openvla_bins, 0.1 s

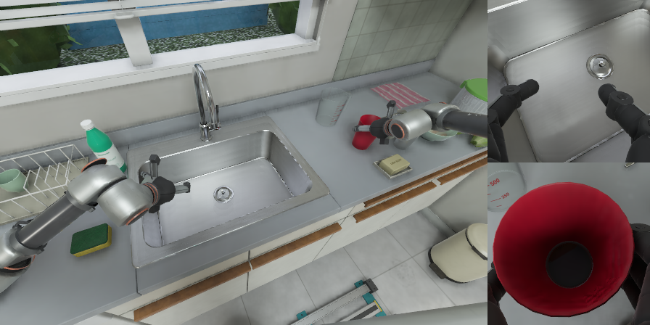R 513 -132 857, 9 -10 99, 99 8 -8, 81, tips 0 -53 145, 23 46 147, 0 46 147, -23 45 147. L -220 67 662, 9 -7 99, 99 9 -8, 60, tips 0 40 145, 23 -100 132, 0 -38 147, -23 -102 129. Base. Head -6 48. Camera 806, 0 -67 -74

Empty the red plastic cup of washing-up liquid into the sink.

128 128 128 128 128 128 157 128 126 128 128 129 128 128 130 128 128 127 128 128 128 128 128 128 128 121 128 128 128 128 128 128 128 128 128 128 128 128 128 128 128 128 128
